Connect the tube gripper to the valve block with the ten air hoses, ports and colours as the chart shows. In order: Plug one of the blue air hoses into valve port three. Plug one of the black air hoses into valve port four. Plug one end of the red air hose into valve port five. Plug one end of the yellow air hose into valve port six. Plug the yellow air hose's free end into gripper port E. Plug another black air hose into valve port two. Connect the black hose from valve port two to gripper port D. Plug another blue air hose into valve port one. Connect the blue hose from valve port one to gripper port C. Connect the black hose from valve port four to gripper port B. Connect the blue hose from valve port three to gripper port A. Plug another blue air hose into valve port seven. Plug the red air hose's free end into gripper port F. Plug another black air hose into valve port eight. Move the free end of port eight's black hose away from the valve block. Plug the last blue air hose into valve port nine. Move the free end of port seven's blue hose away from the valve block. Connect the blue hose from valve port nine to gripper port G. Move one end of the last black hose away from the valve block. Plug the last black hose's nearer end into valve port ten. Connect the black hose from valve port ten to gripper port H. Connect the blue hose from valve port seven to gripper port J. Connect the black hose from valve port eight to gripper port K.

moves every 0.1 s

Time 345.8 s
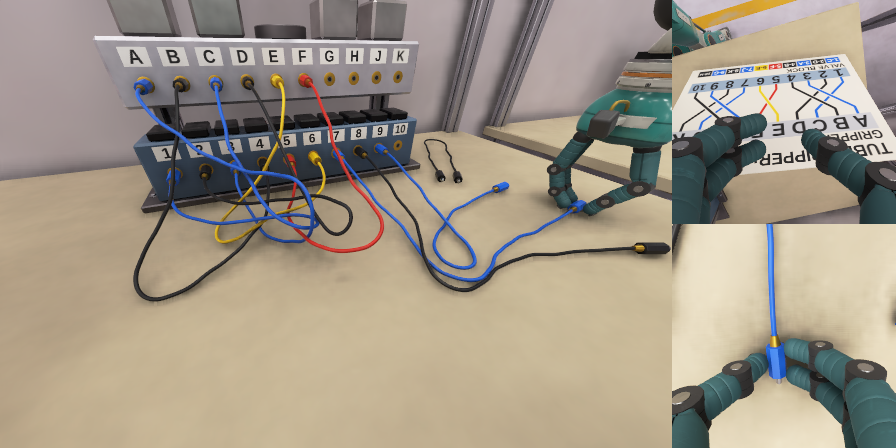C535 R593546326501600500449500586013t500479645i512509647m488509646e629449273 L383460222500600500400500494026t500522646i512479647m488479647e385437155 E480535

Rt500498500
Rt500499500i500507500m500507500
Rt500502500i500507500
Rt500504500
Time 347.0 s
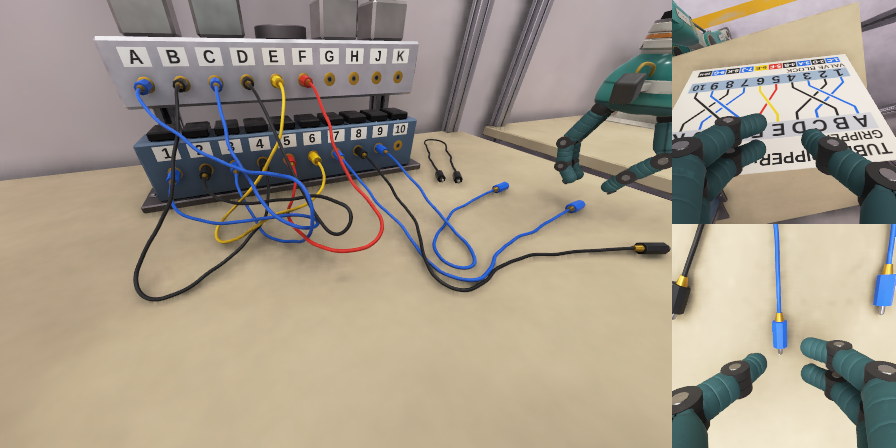C535 R595537328501600500449500586026t500478645i512521647m488521647e630447270 L383460222500600500400500494026t500522646i512479647m488479647e385437155 E480535

R501496501
hold
hold
R494498503500499501500
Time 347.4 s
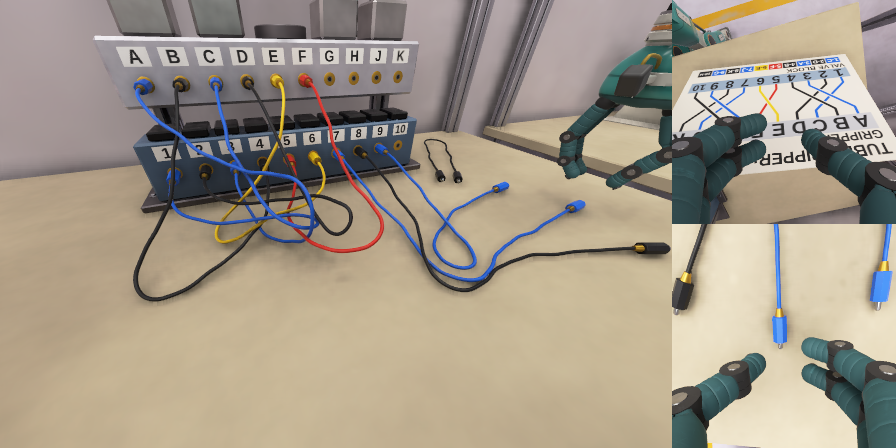C535 R595536328501600500449500586027t500477645i512522647m488521647e630447269 L383460222500600500400500494026t500522646i512479647m488479647e385437155 E480535

R488494508500498501500
R480489514500496500500
R473486519500495500500e484497521
R468483522500495500500
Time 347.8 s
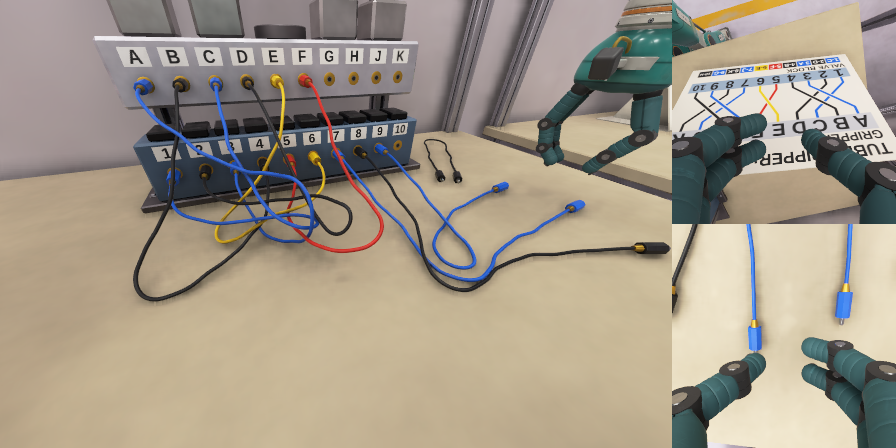C535 R587532333500600500444500583027t500477645i512522647m488521647e626447275 L383460222500600500400500494026t500522646i512479647m488479647e385437155 E480535

R467483522500495500500
R474487517500495500500
R482490512500496500500
R490497506500497500500
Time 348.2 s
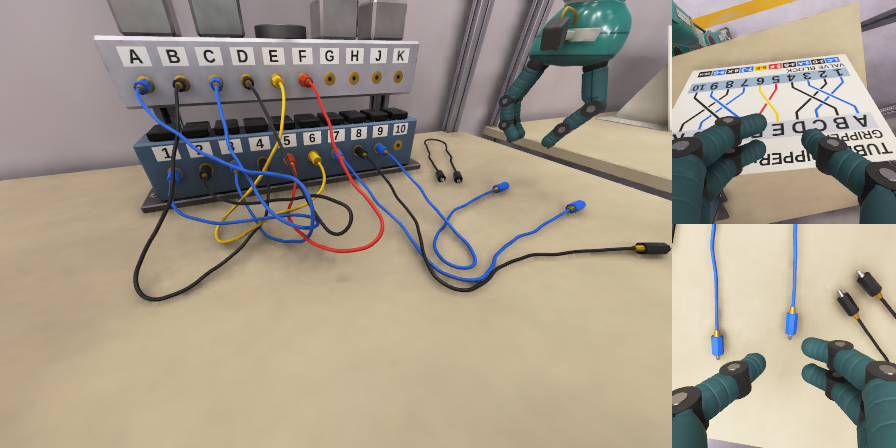C535 R575525341500600500439500579027t500477645i512522647m488521647e619446283 L383460222500600500400500494026t500522646i512479647m488479647e385437155 E480535

R495505503
R499516501
R500523500500499500500
R500522500
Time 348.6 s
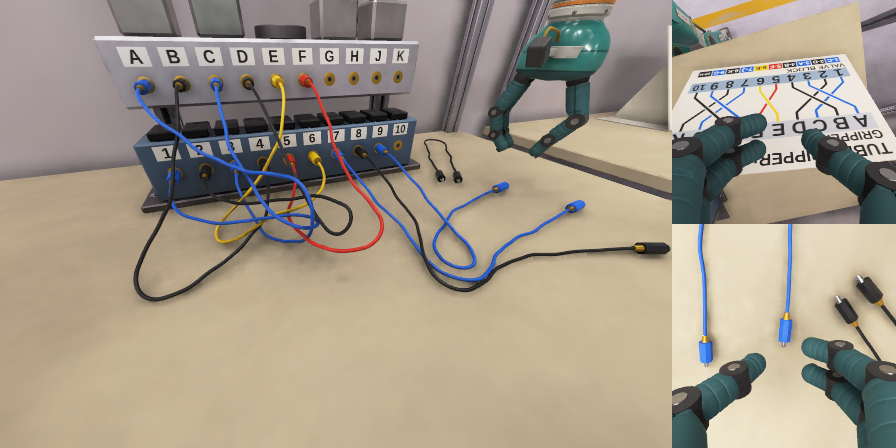C535 R574531342500600500437500578027t500477645i512522647m488521647e617448285 L383460222500600500400500494026t500522646i512479647m488479647e385437155 E480535

R500517500
R500509500
hold
R500501500
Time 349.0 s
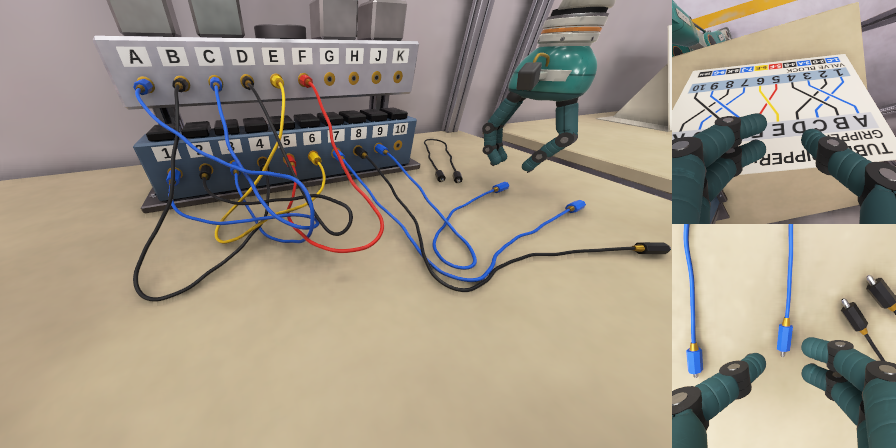C535 R574536342500600500437500578027t500477645i512522647m488521647e616450286 L383460222500600500400500494026t500522646i512479647m488479647e385437155 E480535

hold
hold
hold
R498504499501504500500
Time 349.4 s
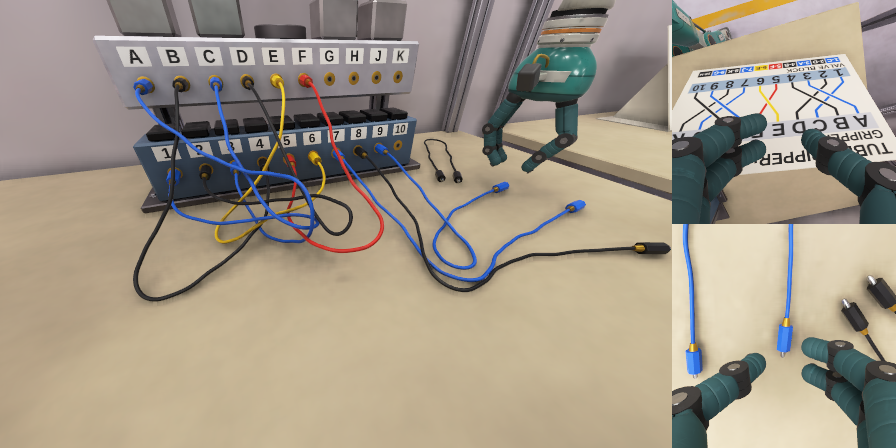C535 R574536342500600500438500578027t500477645i512522647m488521647e616450286 L383460222500600500400500494026t500522646i512479647m488479647e385437155 E480535

R497511498501508499500m500499500
R496519497501509498500t500504499i500497499m500496499
R495524497501509498500t500503500i500496500m500497500
R497521498501506499500t500504499i500497499m500497499e494505506
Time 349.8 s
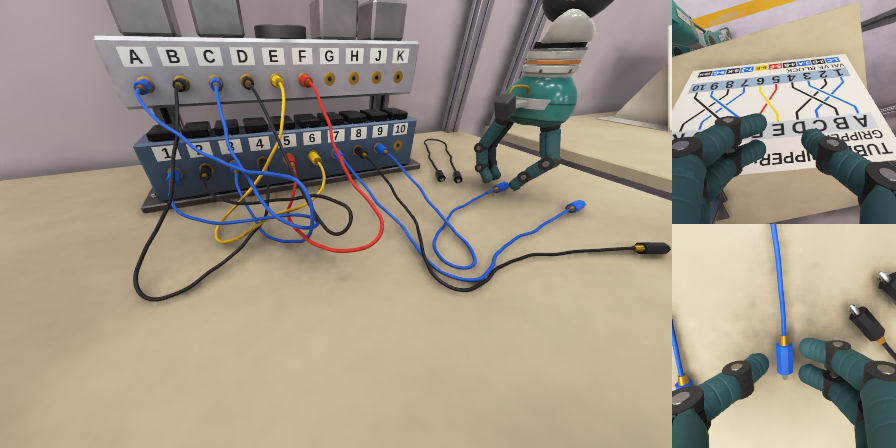C535 R572545340502600501448500586022t500480645i512519646m488519646e615453288 L383460222500600500400500494026t500522646i512479647m488479647e385437155 E480535

R499514500t500510497i500492498m500492498
R500507500t500502500i500498500m500498500
Rt500506498i500495499m500495499
Rt500495502i500504502m500504501
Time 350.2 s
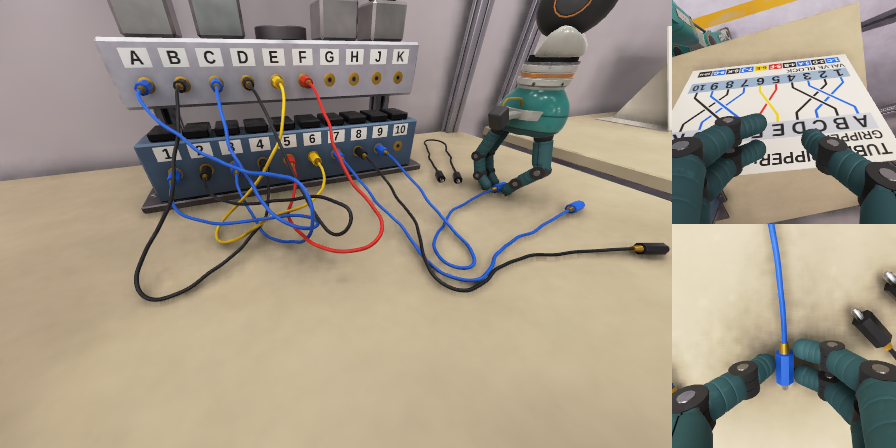C535 R572547341502600502449499586012t500486644i512515645m488514646e614454290 L383461222500600500400500494026t500522646i512479647m488479647e385437155 E480535

Ri500498502m500497501
Rm500502501
Rt500497501i500498501
Ri500496501
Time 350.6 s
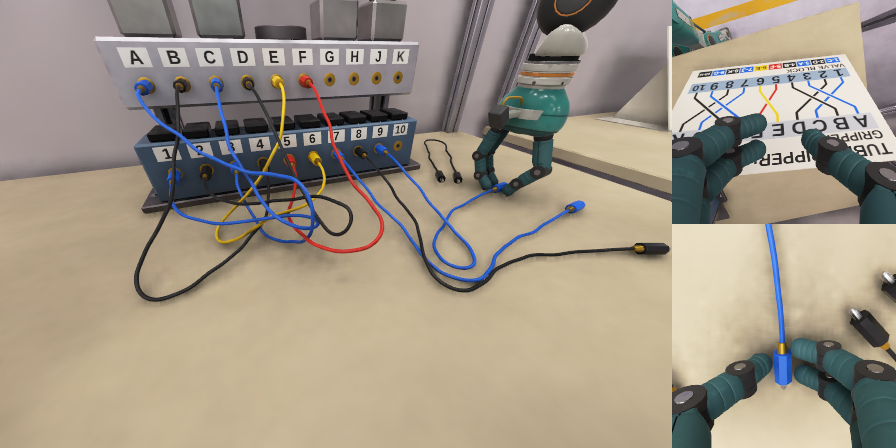C535 R571547341502600503449499586015t500482645i512513646m488516647e614453289 L383461222500600500400500494026t500522646i512479647m488479647e385437155 E480535

hold
Ri500496500m500501500
R502504498499500499500i500495500
Ri500495500
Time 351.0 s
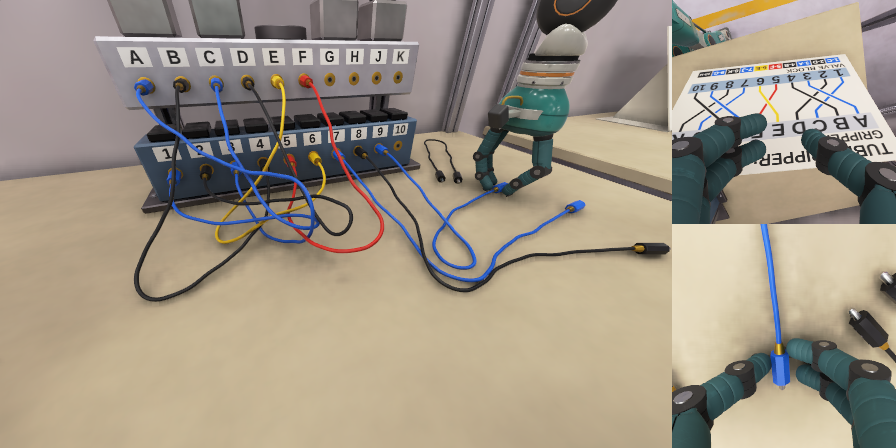C535 R571547341502600503449499586014t500482645i512510646m488517647e614453290 L383461222500600500400500494026t500522646i512479647m488479647e385437155 E480535

Ri500501500
Rt500507498i500497498m500494498
Rt500514495i500491496m500489496
Rt500518492i500486494m500486494
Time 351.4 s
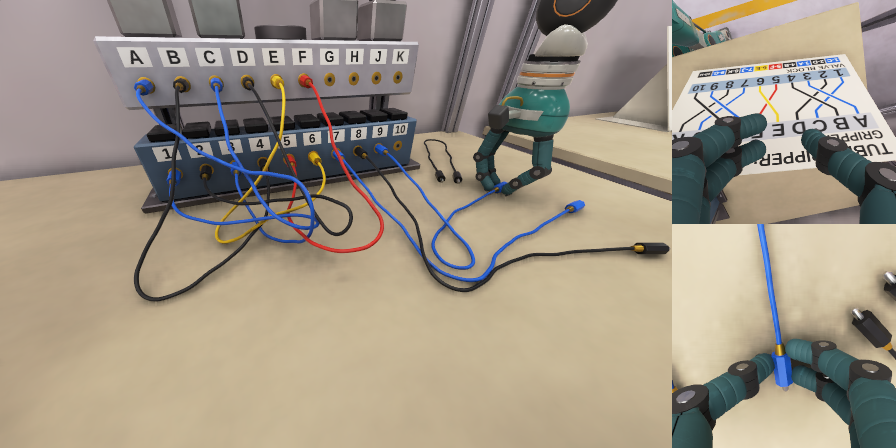C535 R572547341502600502449499586009t500485644i512509645m488512645e614453290 L383461222500600500400500494026t500522646i512479647m488479647e385437155 E480535

Rt500515493m500489496
Rt500515493
hold
Rm500490496
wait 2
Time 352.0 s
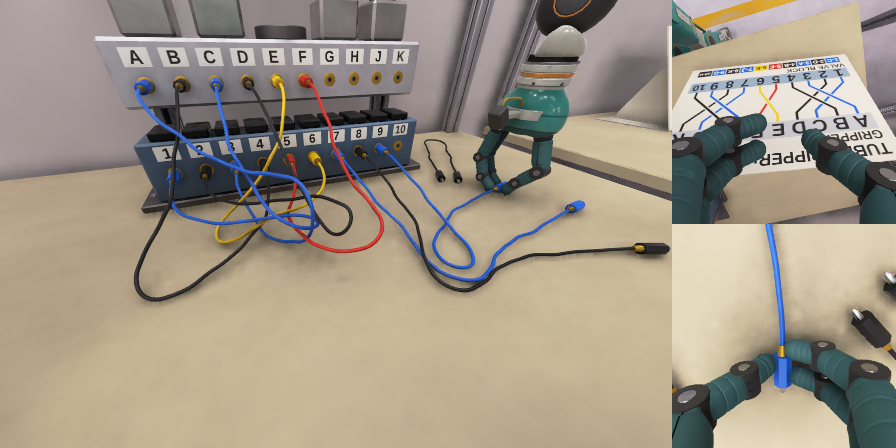C535 R571547341502600502449499586007t500486644i512509645m488511645e614454290 L383460222500600500400500494026t500522646i512479647m488479647e385437155 E480535

R501494499
R501483498
R500467496501496500500t500512495i500489496m500492497
R501455491501490501500t500509497i500491497m500494498
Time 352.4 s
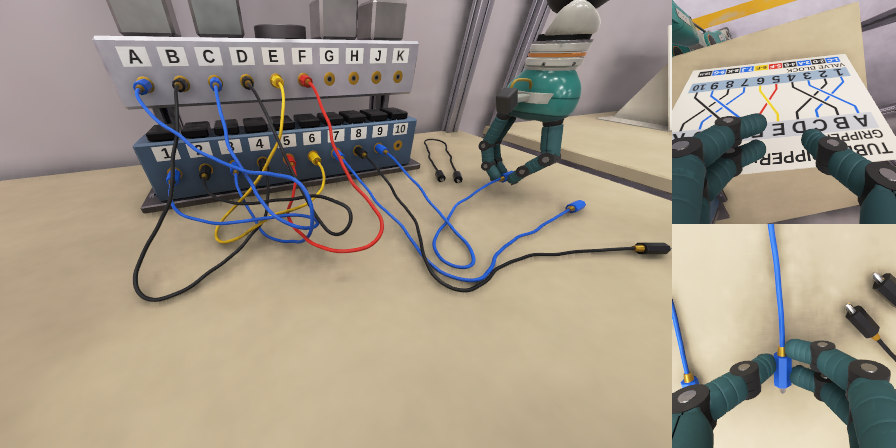C535 R572539340502600503447499585007t500486644i512509646m488511645e616450287 L383460222500600500400500494026t500522646i512479647m488479647e385437155 E480535

R502448484502482502500
R500448479503476502500t500511496i500490496m500493498
R489453481503471503500t500513494i500488495m500491497
R474461487503469504500t500515493i500486494m500490496
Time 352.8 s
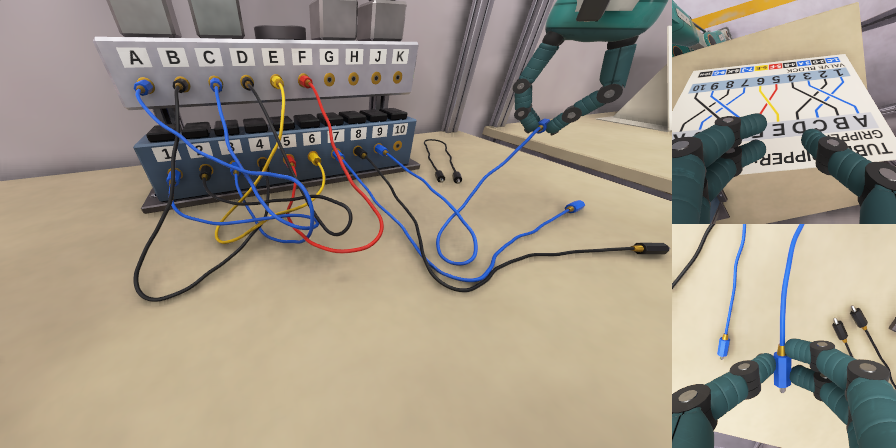C535 R570517332497600508422493562007t500486644i512509646m488511645e624444276 L383460222500600500400500494026t500522646i512479647m488479647e385437155 E480535

R458469495502468505500t500516493m500489496e490491508
R446478501502467505500i500486494e479492520
R440485506502468505500t500514494i500488495m500491496e471494527
R438489508501470505500t500511496i500490496m500493497e465498531
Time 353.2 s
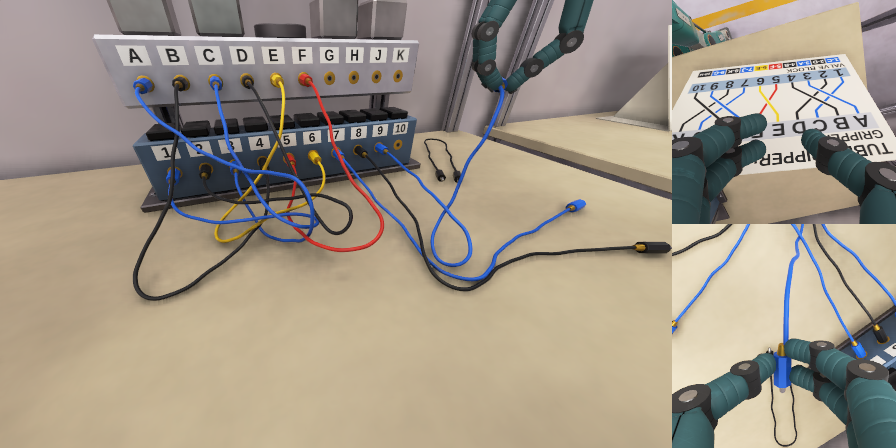C535 R548506331486599507403485517007t500486644i512508646m488511645e616440283 L383460222500600500400500494026t500522646i512479647m488479647e385436155 E480535

R438492510501472505500
R439495510500473505500
R439495511500474505500
R441497513500475505500i500489496
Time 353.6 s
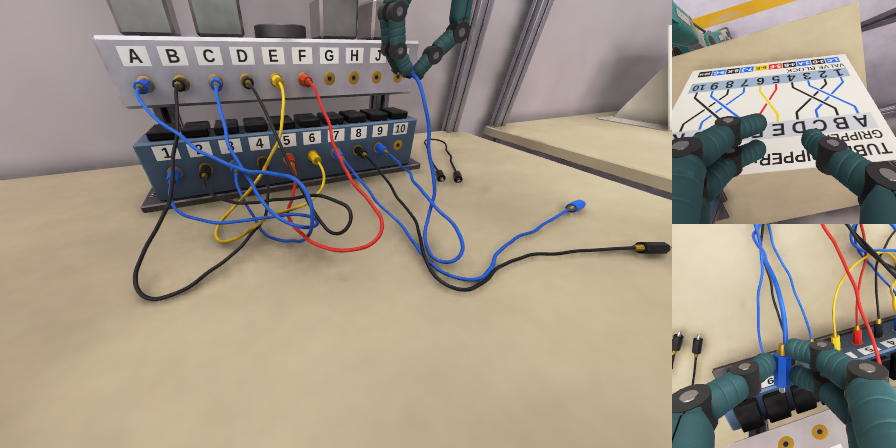C535 R521503335478598499405478476007t500485645i512509646m488511645e597442297 L383460222500600500400500494026t500522646i512479647m488479647e385437155 E480535

R451503519500481504500e453509521
R464510524500488503500t500513495m500492497e458511516
R479513523500494501500t500515493i500487494m500490496e470512510
R491512517t500516492i500485493m500489495
